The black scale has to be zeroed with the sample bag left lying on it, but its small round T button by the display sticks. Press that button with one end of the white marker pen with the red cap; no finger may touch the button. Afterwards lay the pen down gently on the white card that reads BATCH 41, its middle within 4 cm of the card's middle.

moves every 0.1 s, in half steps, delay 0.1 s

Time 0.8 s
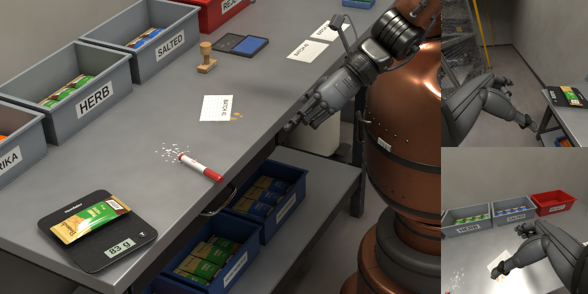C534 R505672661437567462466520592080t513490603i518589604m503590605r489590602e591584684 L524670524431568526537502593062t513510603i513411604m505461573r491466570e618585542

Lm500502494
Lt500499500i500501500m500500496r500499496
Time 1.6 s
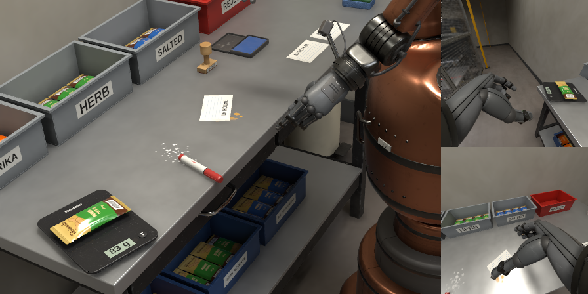C534 R505672661437567462466520592080t513490603i518589604m503590605r489590602e590584684 L519676530435570528542502591033t513493605i513431605m505463563r491466556e611587542

L445562569497514495500t500496500i500503500m500501500r501500500
L445562569495514493500m500500501
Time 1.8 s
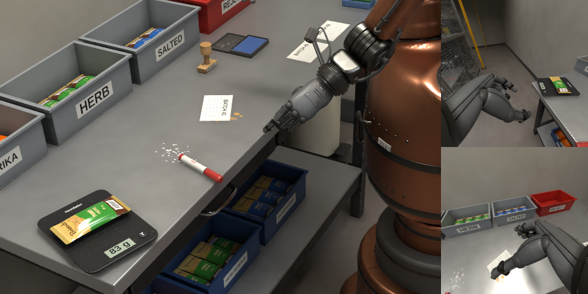C534 R505672661437567462466520592080t513490603i518589604m503590605r489590602e590584684 L513683538438572530546502589025t513487604i514436605m505463562r491466555e601589542

L445562569496514492500t499501500i499497500m500500501r500500501
L444564571496514492500
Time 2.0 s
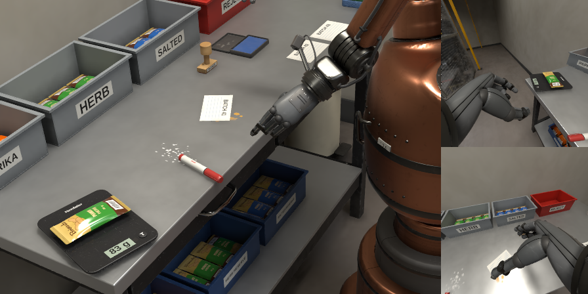C534 R505672661437567462466520592080t513490603i518589604m503590605r489590602e590584684 L508689545441574532551503586025t513487605i513435605m505464563r492466556e591593543

L445564569497514495500
L446562572497514495500
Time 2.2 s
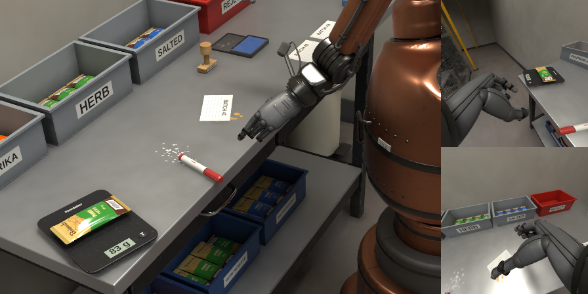C534 R505672661437567462466520592080t513490603i518589604m503590605r489590602e590584684 L502696553445576535555502583025t513487604i513435605m505463563r492466556e582597546

L447562570495514493500
L445562569495516493500
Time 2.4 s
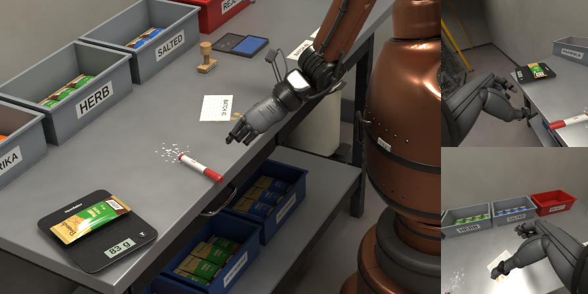C534 R505672661437567462466520592080t513490603i518589604m503590605r489590602e590584684 L496703560449578536560502580025t512486604i513435605m505463563r492466556e573602550

L445562569496516492500
L445562569496514492500
